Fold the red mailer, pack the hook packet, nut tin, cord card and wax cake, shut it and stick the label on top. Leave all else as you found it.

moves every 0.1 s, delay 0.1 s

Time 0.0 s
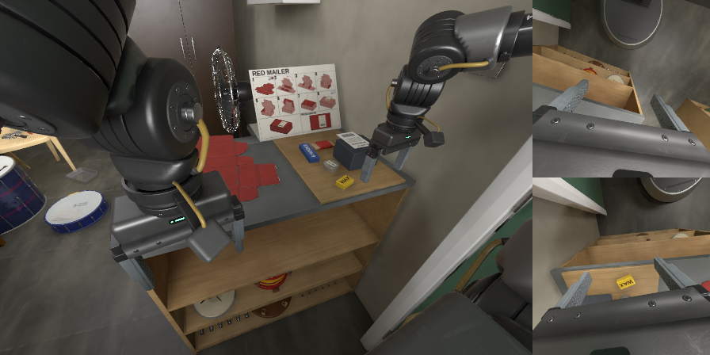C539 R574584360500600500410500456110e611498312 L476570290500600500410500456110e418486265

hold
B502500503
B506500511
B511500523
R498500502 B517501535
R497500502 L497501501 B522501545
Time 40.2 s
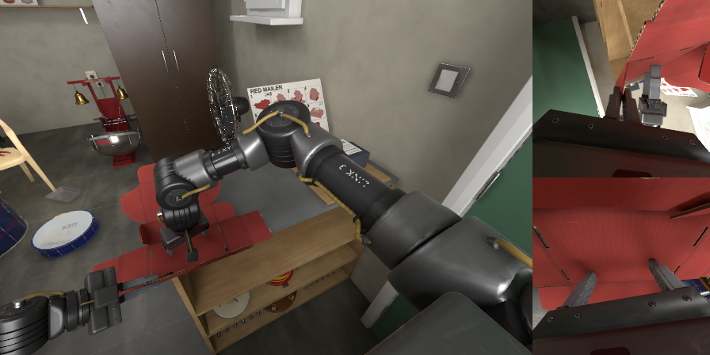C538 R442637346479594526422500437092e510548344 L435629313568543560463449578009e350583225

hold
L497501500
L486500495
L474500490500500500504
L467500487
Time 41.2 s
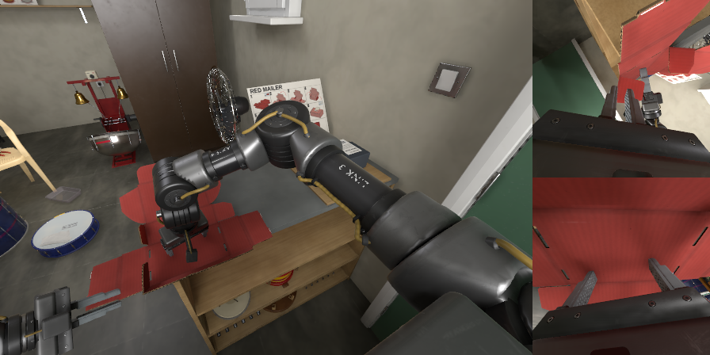C538 R441637346479594526422500437092e509548344 L411630302566546559491427567015e346575205

L454514487522519528500
L454522495522520528492
L457529503522520527500
L465531509520520526500
L492521514513513517500
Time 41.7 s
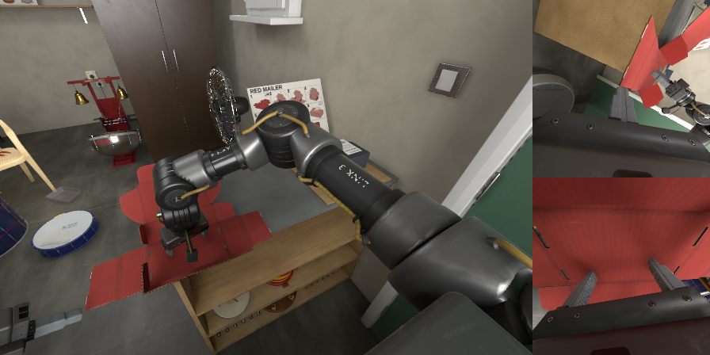C538 R442637346479594526422500437092e509548344 L392639299563553557541415535000e345572201

L518507517506506508500
L525490513501501502500
L517475508
L511464507498499502500
L514459510497500505500e497478510
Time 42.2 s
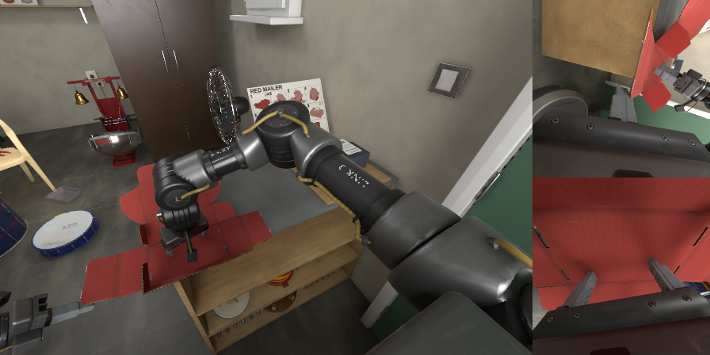C538 R442637346479594526422500437092e509548344 L398634305561556556553419524000e345571208

L521457516496500509500e498474523
L526459521495500511500
L531464526494500513500
L534471531493500515500
L533478532492500517500
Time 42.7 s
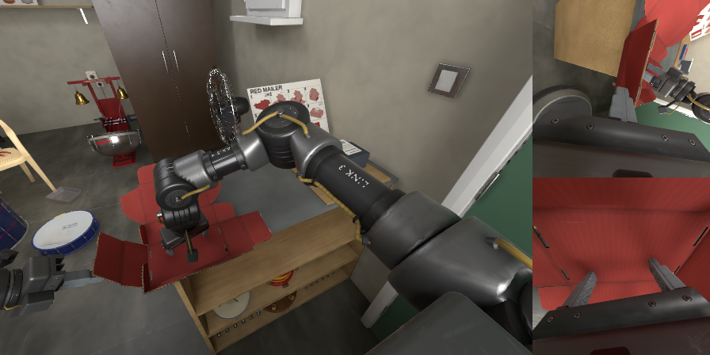C538 R442637346479594526422500437092e509548344 L411616315548571551567433531000e346559226

L529486529492500517500
L518493518495500512500
L507498508
hold
hold
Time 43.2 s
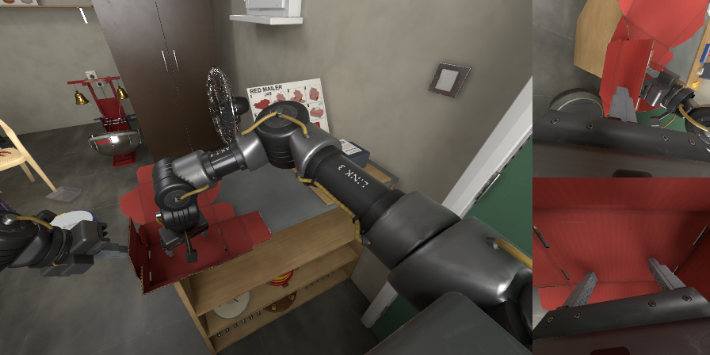C538 R442637346479594526422500437092e509548344 L418612322535582545578447535000e353550245

hold
hold
L484496493500500498500e492495481
L468492484500499497500e485498464
L458489479501499496500e483498453
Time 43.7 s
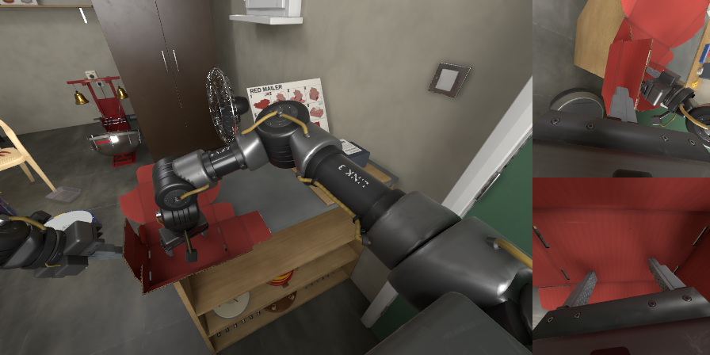C539 R441637346479594526422500437092e509547343 L413609319537581545576446535000e350549238

R501506498 L461490481502502498510
R503495499 L485491499503512505509
R505482501499496499492 L510492517505524514516
R506469504502479499500e518473506 L528493529506531519500
R508465504504460498480e528468509 L532494530506533519515
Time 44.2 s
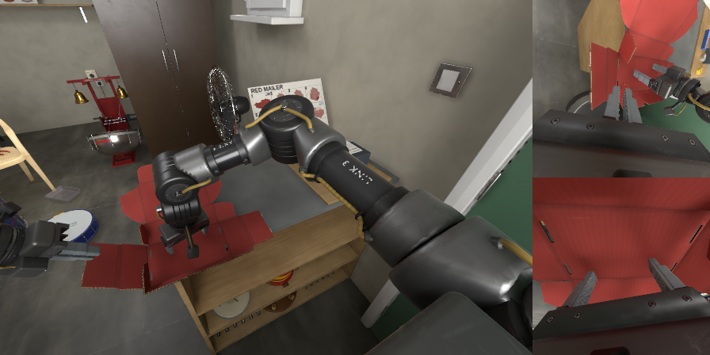C539 R443632346479595525425501434092e512545344 L408605319539582542586452515008e350546234

R510466505507447498500e536469511 L532496527505534518500
R513469507509443498484 L531499525505534517509
R518477513512443500500 L532505524505534516500
R522485517513444502488 L533509523505535515508
R525492520515444504500e552495511 L535513520504536514500
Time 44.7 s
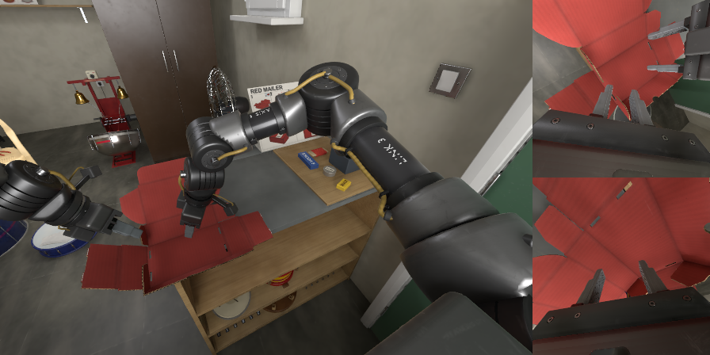C539 R450618350462592511514518402048e534532350 L424607333533590527587482453039e367537263

R526496520517445505488e549497508 L535515518504536513508
R526497520519446506500e547500506 L534516516504536511500
R525497520521446508488e545502504 L533517516504535510508
R526497521522447510500 L532520516502527507500
R526498521524448511488 L530525515501517504507
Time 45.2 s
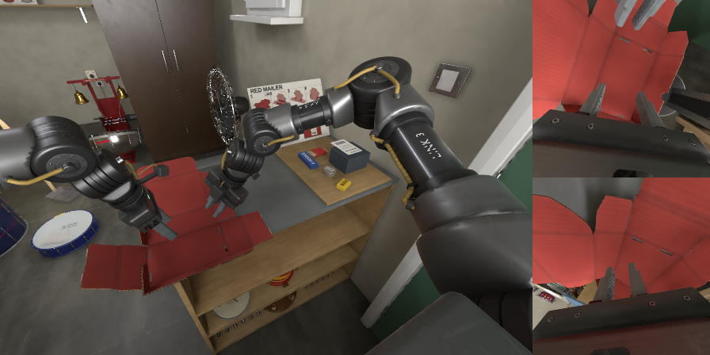C539 R463616360448585498579548460024e556532353 L441614341529595514548499412055e388534281

R526497521526449513500 L524531512501508502500
R526497520528450514487e537514500 L516537508501502501508
R525498521529452516500e535516499 L509540505
R523501521530454517500e530520499 L506540503
R520507523532455519500 L503532501
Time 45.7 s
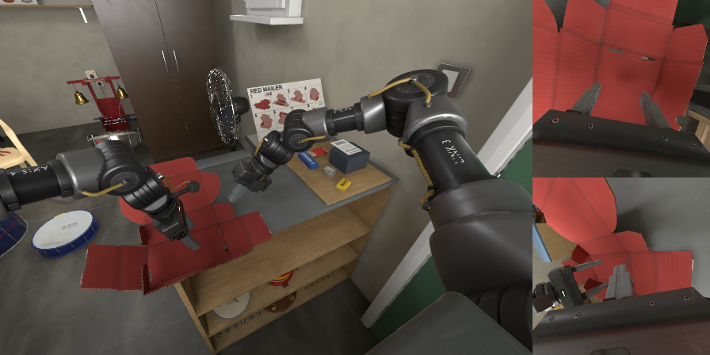C539 R475615371434574486559562551000e574538352 L449632345528595513542500409070e396546288

R514514523533456520500e511526502 L502520500
R506521522534458521500e499529504 L500512500
R499525519536460522500e490532505 L499511500
R495528518536463523500e485537505 L499509500
R493529518534467523500
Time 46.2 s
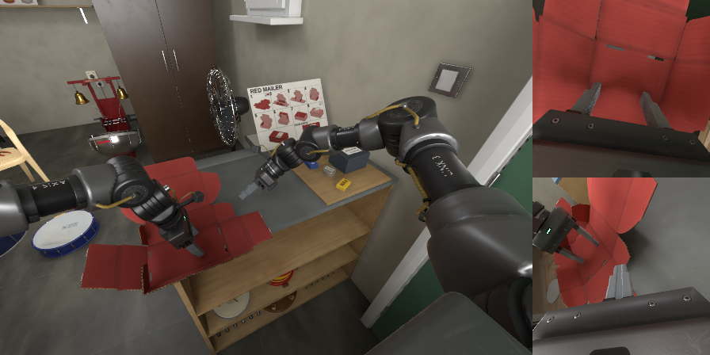C538 R478625381424560475486523596000e572553355 L449638346528595513542500409070e396550289

R493531519523479516500
R490530516510491507500
R476520501
R464509485
R472494476
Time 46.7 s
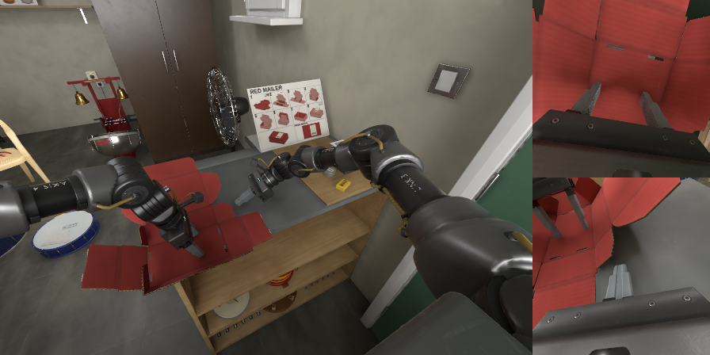C538 R469636384421554471466500594000e561565356 L449638346528595513542500409070e396550289

R490483475
R500478476
R496480474
R487484475
R480490476
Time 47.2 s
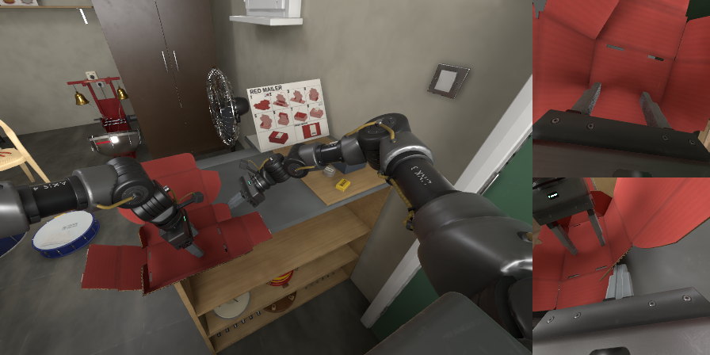C538 R465628371421554472467500594000e566557356 L449638346528595513542500409070e396550289

R476497480 L499509500
R475504484
R476510490
R479513495
R482516499
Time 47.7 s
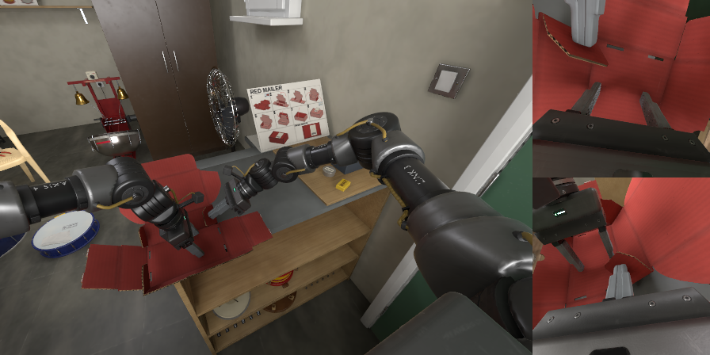C538 R454629364421554472466500594000e559559356 L449638346528595513542500409070e396550289

R486517502
R492513502500500500500
hold
hold
hold
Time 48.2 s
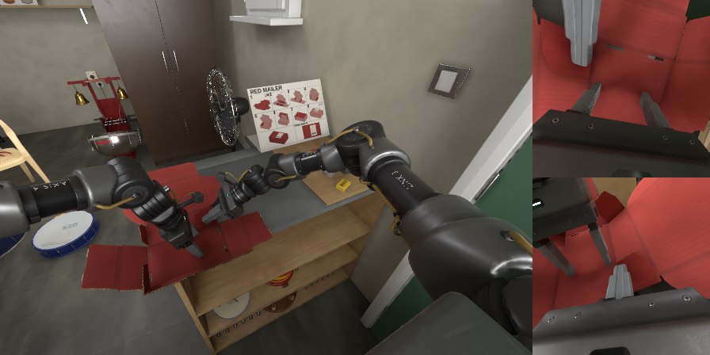C538 R450633364421554472466500594000e555562356 L449638346528595513542500409070e396550289

hold
hold
hold
R499502502
R499503504
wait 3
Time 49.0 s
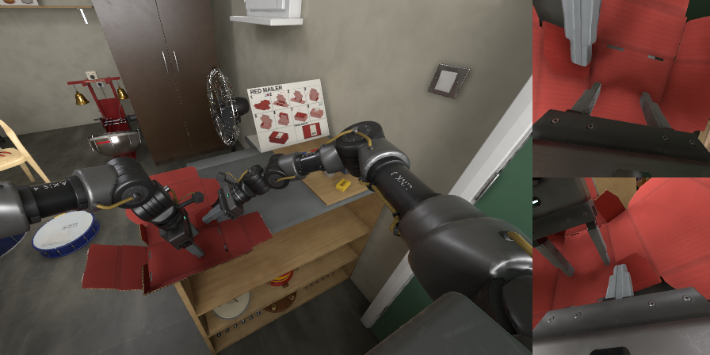C538 R450634364421554472466500594000e555563356 L449638346528595513542500409070e396550289

R508484495
R517467489499501499500e526470501
R527456491493505498500e537466499 Le500507500
R533459497485512496510
R540468498472522493508
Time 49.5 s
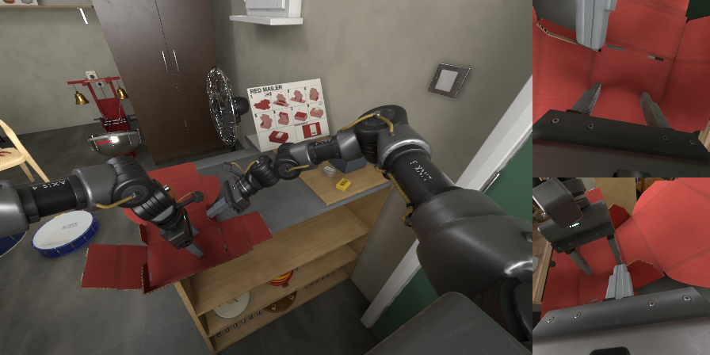C538 R458621361421554473471506595000e563554356 L449637346528595513542500409070e396550289

R545480493461529491516
R547493486455532490500
R547502479452533490520e558511481
R543509473452533491500e553513478
R539511468452533492513
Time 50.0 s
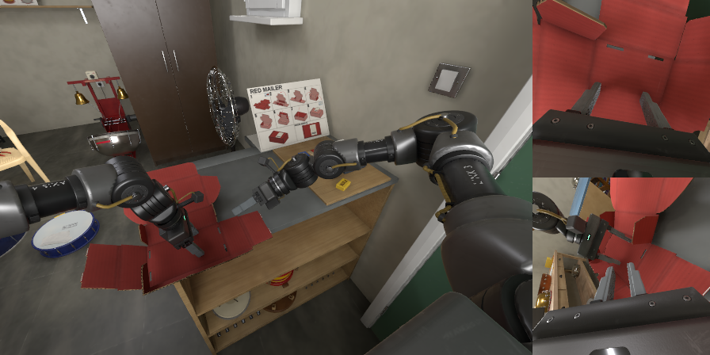C538 R480615354416550479522567571026e591554349 L449638346528595513542500409070e396550289

R535513464451532493500
R531516463450531494510
R527524464449530495500
R522533469450529496500e521521482
R514542476449528496500e509524490
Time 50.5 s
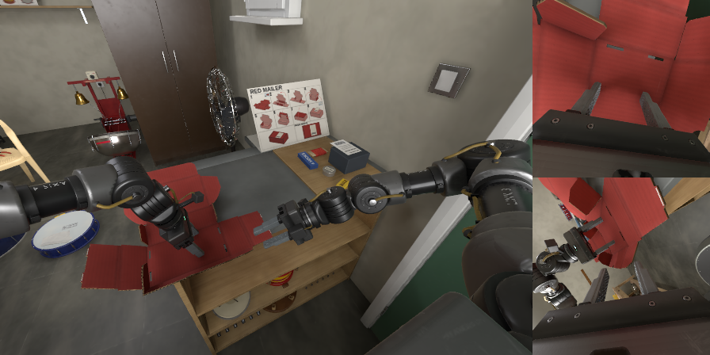C538 R497625335411543487545584471046e614565335 L449638346528595513542500409070e396550289

R504545483451527497500e497527498
R487533485468518498500
R473514487486508500503
R471496498
R478488511
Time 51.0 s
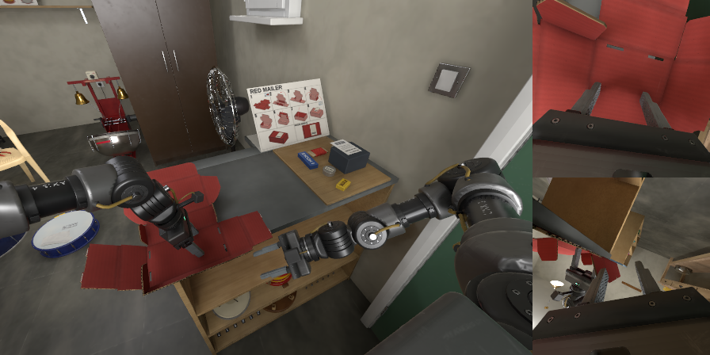C538 R491636328409540491533559426049e608575338 L449637346528595513542500409070e396550289

R483485518
R483485517
R479486512
R476488507
R475492502
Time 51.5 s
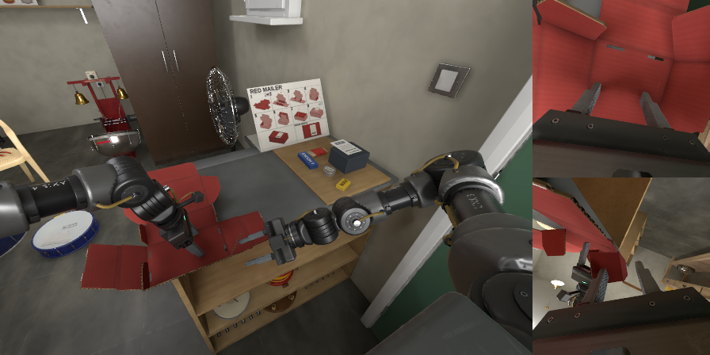C538 R482629334409540491533559426048e601572343 L449637346528595513542500409070e396550289

R475495498500500500497e477499512
R477499493
R479502490500500500480
R482504489
R485503492500500500468
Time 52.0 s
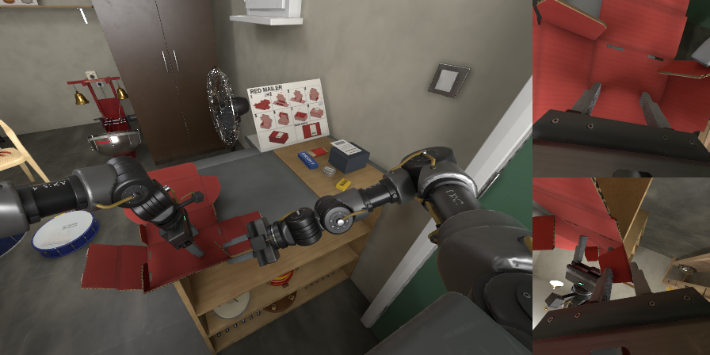C538 R472629331409540491533559426029e593573347 L449638346528595513542500409070e396550289

R491504493
R496503495499500500500
R497500500493500497500
R495498504486499493500
R493497508478499489500
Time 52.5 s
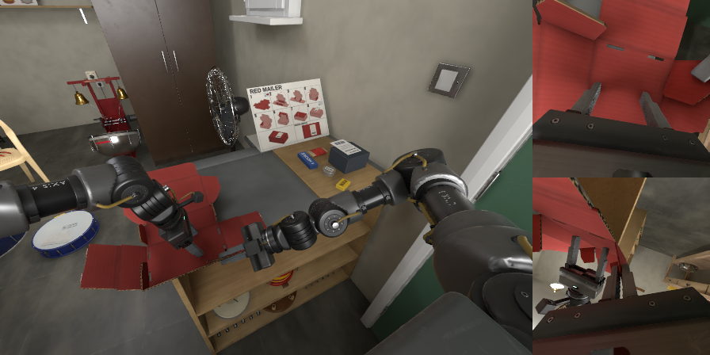C538 R470629328410542489535553423006e589575348 L449638346528595513542500409070e396550289

R492497510472499487500e480476511
R492497511471499487500
R492498510475499488500
R493499509479499491500
R493500507483499492500
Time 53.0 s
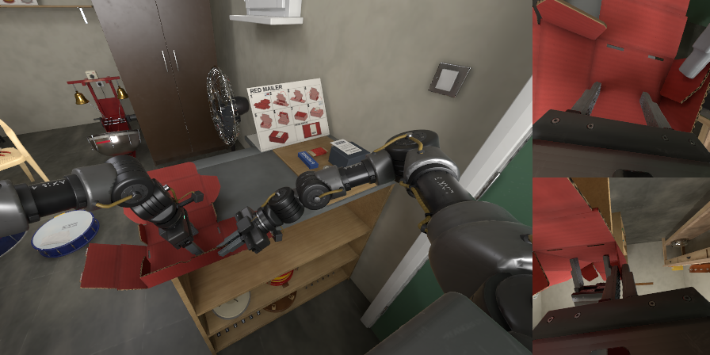C538 R468628333419550468541508409006e582565352 L449637346528595513542500409070e396550289

R494500505490499496500
R496500502496499499500
hold
hold
L499490498500501498487e496489497
L497471497501501497473e489478492
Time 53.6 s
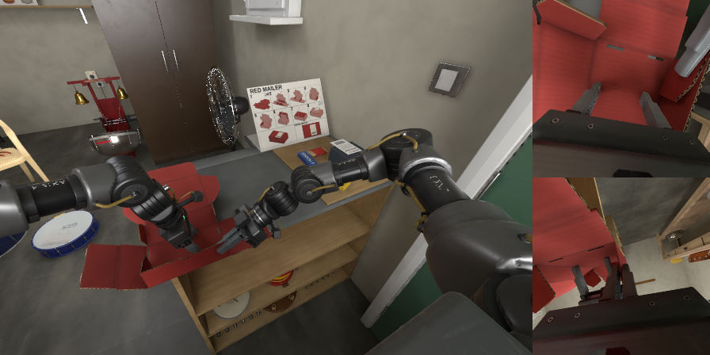C538 R467628334422550462541495409006e579565353 L449637346528595513542500409070e396550289

L495454496502500497500
L496452489502500497480
L499464476502500497500
L501480462501500496500
L501497455501500496500
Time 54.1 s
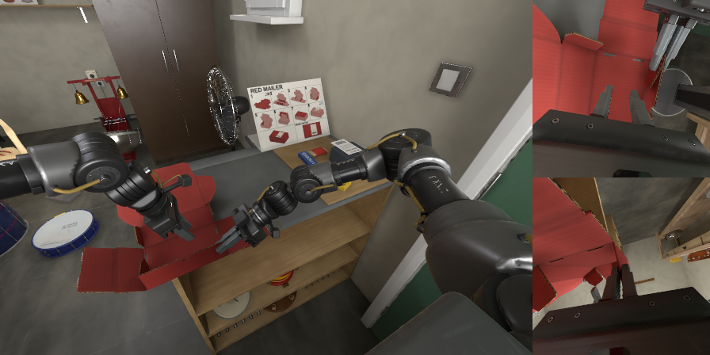C539 R467627334422549461542496409006e578565353 L448619339533593516542501409030e385538280

L501509457501500496500
L501527471501500497500
L502538486501500497500
L501530497
L500514500
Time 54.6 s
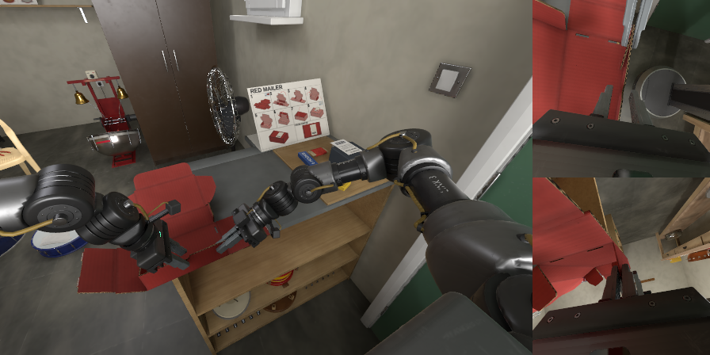C538 R467628334422549462542495409006e579565353 L449627325537591518542500409030e377545275

hold
L500500499500500500470
hold
L500500500
hold
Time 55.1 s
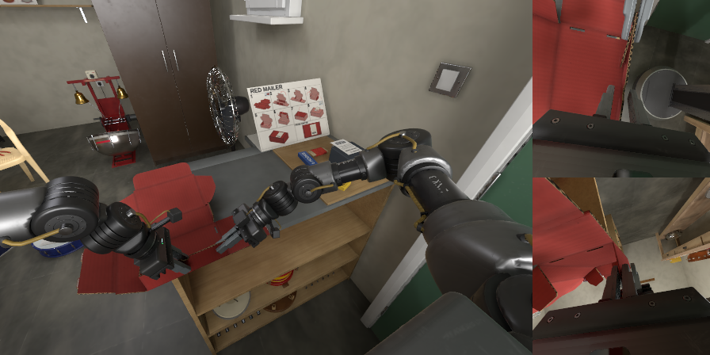C539 R467628334422550462542495409005e579565353 L448630324538591518542500409018e376548275

hold
hold
hold
hold
R500500500500500499520
R500500499502500500500
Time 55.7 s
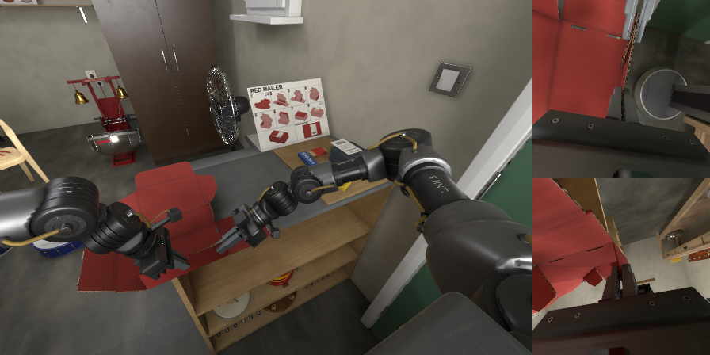C539 R467628334422550462541496409006e579565352 L448630324538591518543500410003e376548275

R502500499504499502522
R513500504
R524500511
R531500516
R530500515e523491493
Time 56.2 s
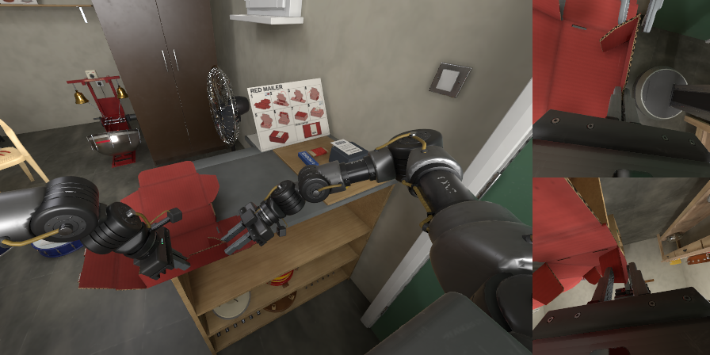C539 R473628336421550463542500409028e583565351 L449630324538591518542500409003e376548275

R519500510e513493496
R507500504501500500503e506496498
hold
R500500500
hold
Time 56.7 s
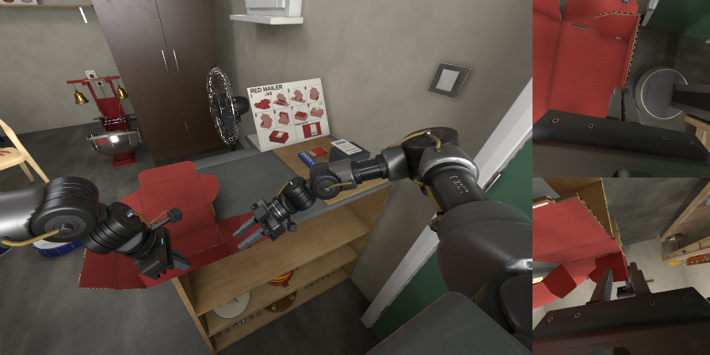C539 R480628340421550464542500409031e590563349 L449630324538591518542500409003e376548275

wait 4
R500500499 L500500499
R500499498
hold
L500500499
hold
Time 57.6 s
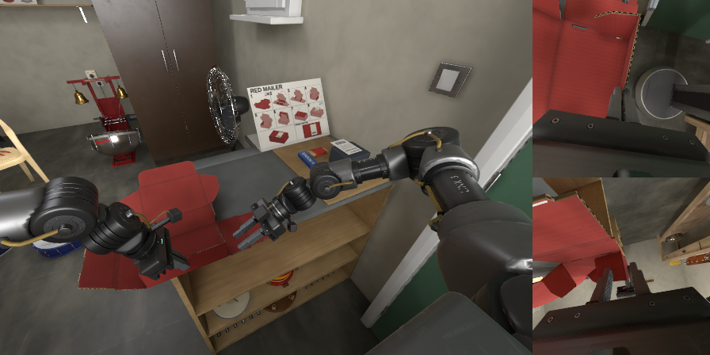C539 R480627339421550464542500409031e590562349 L448630324538591518542501409003e376548275

hold
R491487507504500491508
R483474513508500482517
R476465518511500476500 L500500499
R476469520512500475509 L499500499
R476476527512500475500
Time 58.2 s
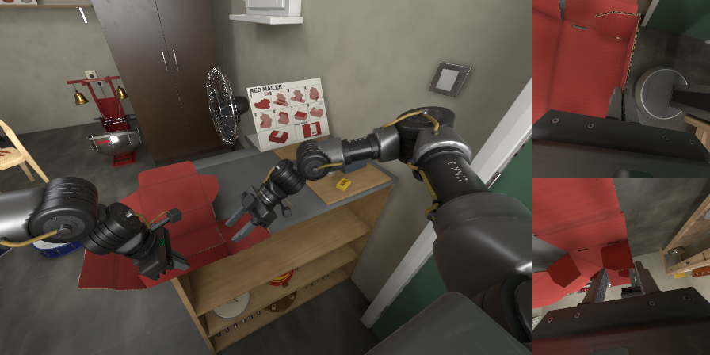C539 R474620343432567468542500409048e580550352 L448630324538591518542501409003e376548275

R477486534512500475508e426450498
R477497540512500475500e418459492
R478505543512500475509e414471486
R479510544511500475500e410484480
R481512541511500477500e410495475
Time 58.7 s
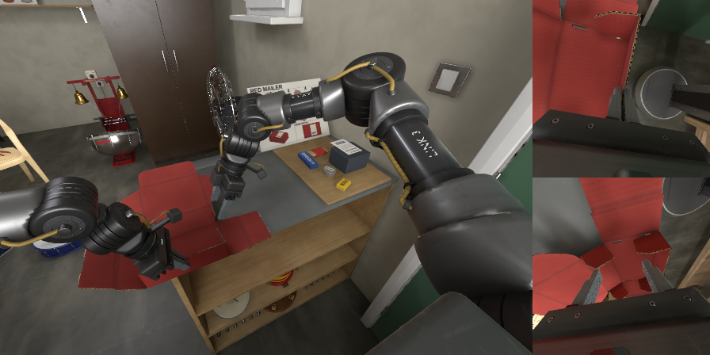C539 R463614360466593484542500409074e544529351 L449630324538591518542501409003e376548275

R484520525505500484500
R489528506500500491500
R498526494498500496500e484522499
R504515490499500499500e502512504
R507502488e511502506
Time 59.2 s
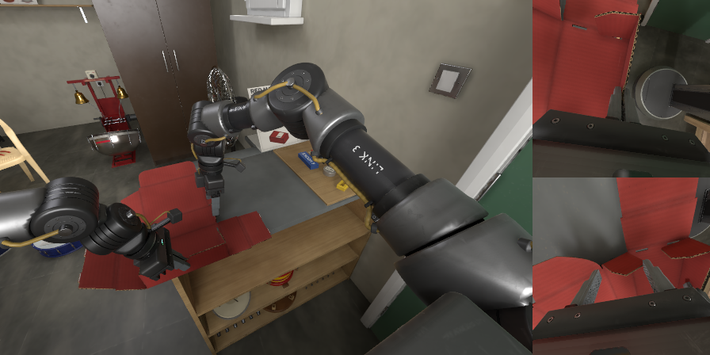C539 R457624370490599489542495409074e516533344 L449630324538591518542500409003e377548275

R506496486500500500500
R506491485499500500500
R508491484
R508494482498500499500
R509496482
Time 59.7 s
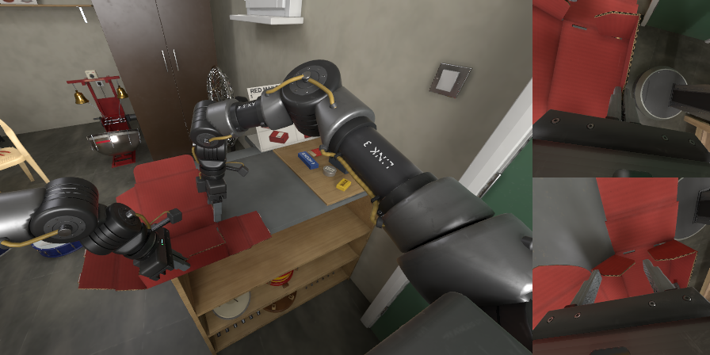C539 R460622363490599488542494409074e522531346 L449630324538591518542500409003e376548275

R508499482
R509502482498500499500
R509504481
R509507482
R507507485500500500500
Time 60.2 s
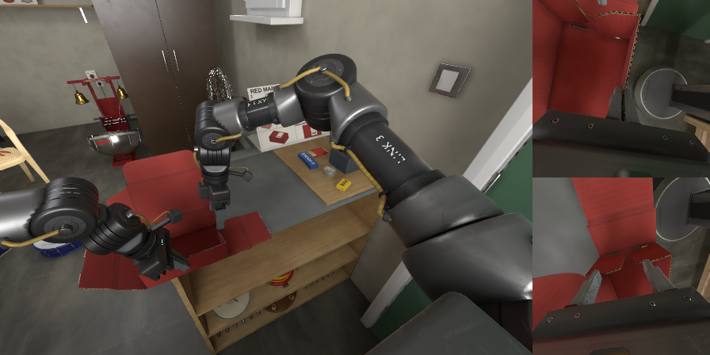C539 R464621355491599487541492409074e527530348 L449630324538591518542500409003e376548275

R505507490501500501500
R502508494504500502500
R499509496506500502500
R496508496504500501500
R494506496 L500499501500500499500
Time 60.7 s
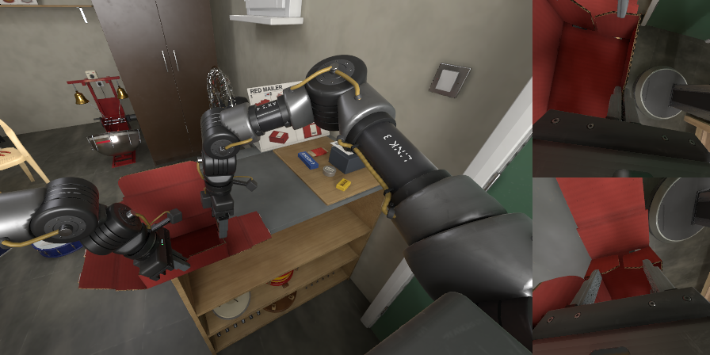C539 R465623350487599495541500409073e531530349 L448630324537591518542500409003e376548275

hold
R497506497 L500499501
R499506498
Re497500499
hold
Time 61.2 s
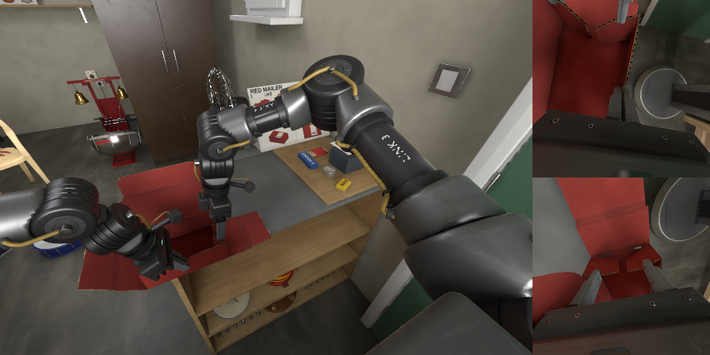C539 R464623349488599494541500409073e530530349 L448630324538591517542500409003e376548275

hold
hold
L500499501500500499525
hold
hold
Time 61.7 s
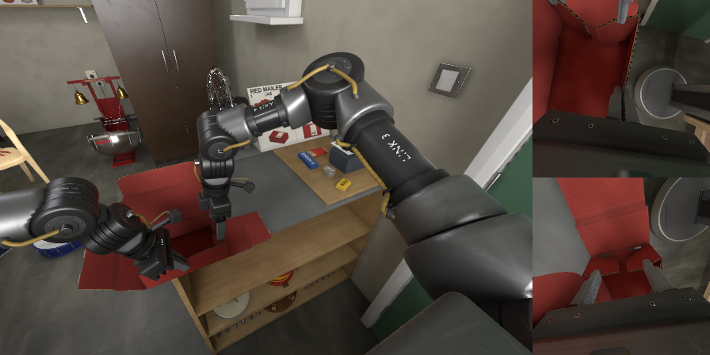C539 R464623349488599494541500409074e530529349 L449630324538591518542500409009e376548275

L500501500500500500500
hold
hold
L495487499
L488463497
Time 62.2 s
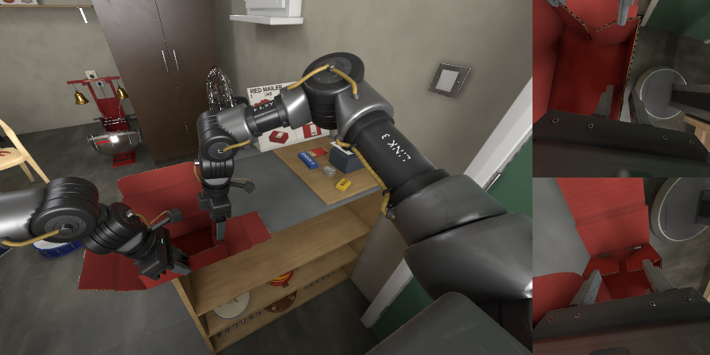C539 R464623349488599494541500409074e530529349 L449630324538591517542500409028e376548275

L474452494499491497495
L457460489497474490500
L443474485495460483487e449502435
L437481484494455479500e449511425
L435483484492455476496
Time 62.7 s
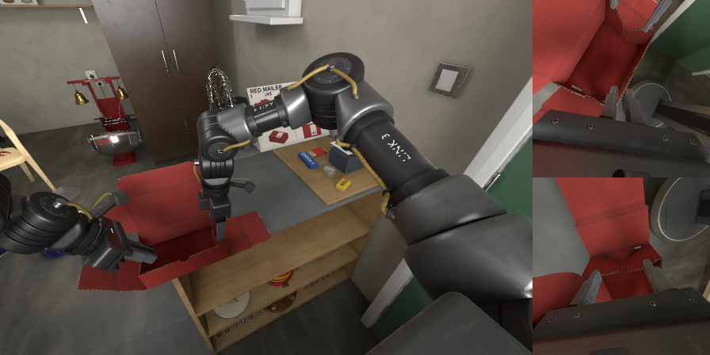C539 R464623349488599494541500409074e530529349 L430612320543585529571488431014e362541258

L436484485491456473500
L436489487491457471500
L435498490490459469500
L435509496489462466500
L438520502489465465500
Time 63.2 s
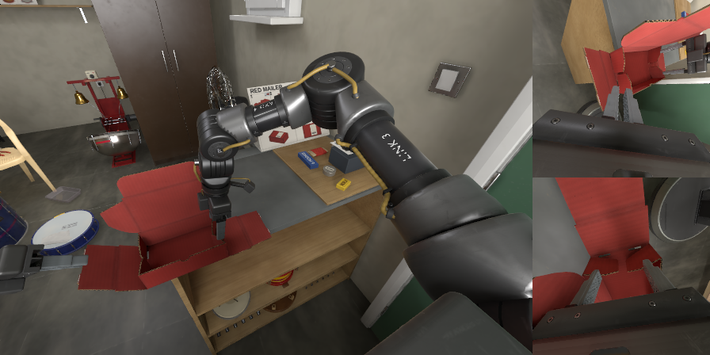C538 R464623349488599494541500409074e530529349 L399607313551569552581442498010e345552220

L456533510492473472500e498525483
L484546519496486485500
L505542520499496496500
L508525513
hold
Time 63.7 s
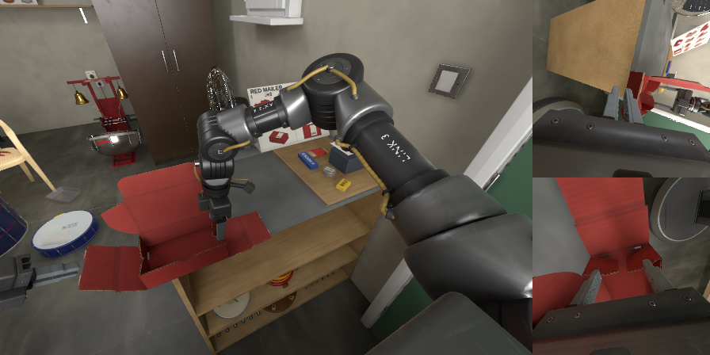C539 R464623349488599494541500409074e530529348 L386625319554558562556421526010e345565215

hold
hold
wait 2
L501500501
L501500502
hold
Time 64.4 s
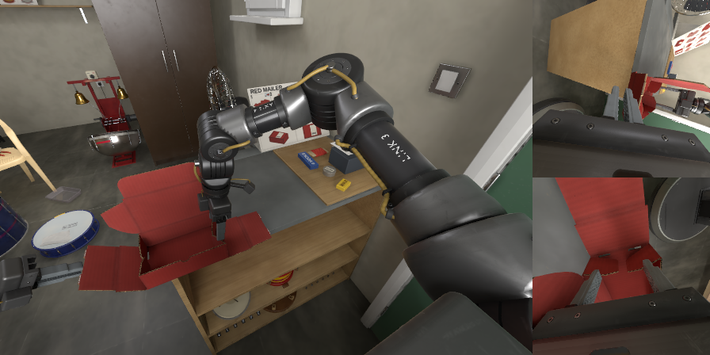C539 R464623349488599494541500409074e530530349 L386625319553558562556421526010e345566216

hold
hold
L517495508498500504520
L534490516496500509540
L542483520494500513500
